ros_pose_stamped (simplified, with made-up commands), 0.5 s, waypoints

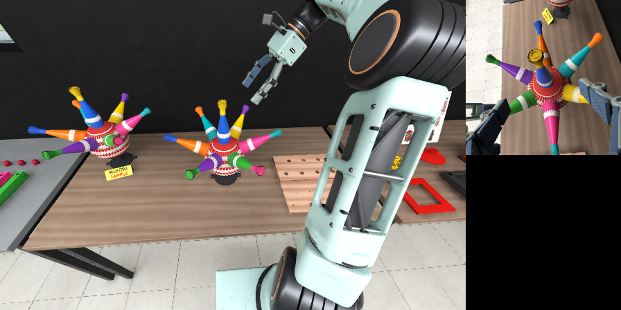R 536 29 410, -6 59 -81, 100 9 0, 110. Base. Camera 1 129 661, 70 -5 -71, -7 -100 0
pose: {position: {x: 0.5362, y: 0.0293, z: 0.4099}, orientation: {x: -0.640, y: -0.702, z: -0.209, w: 0.231}}
gripper: {position: 0.1101}
base: {forward: 0.0000, left: 0.0000, turn_left: 0.000}

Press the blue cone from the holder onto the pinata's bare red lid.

finished: true
